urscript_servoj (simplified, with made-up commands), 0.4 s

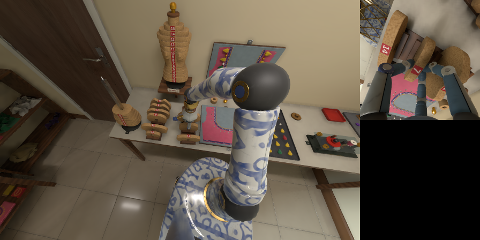R joints -24 28 16 115 -12 38 32, 389 252 91, 0 0 -100, 96 27 0, 12, tips 0 -21 146, 6 9 142, -5 9 142. Torso joints 494. Base. Camera 6 174 744, 50 18 -85, 33 -94 0
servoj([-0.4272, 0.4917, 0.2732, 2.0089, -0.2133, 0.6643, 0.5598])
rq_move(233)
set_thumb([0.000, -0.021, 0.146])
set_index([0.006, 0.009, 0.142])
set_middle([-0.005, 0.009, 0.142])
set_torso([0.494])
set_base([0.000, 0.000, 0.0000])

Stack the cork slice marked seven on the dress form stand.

servoj([-0.4333, 0.3861, 0.2929, 1.9912, -0.1895, 0.7619, 0.5626])
rq_move(255)
set_thumb([0.000, 0.005, 0.132])
set_index([-0.005, -0.009, 0.130])
set_middle([0.007, -0.011, 0.129])
set_base([0.000, 0.000, -0.0001])
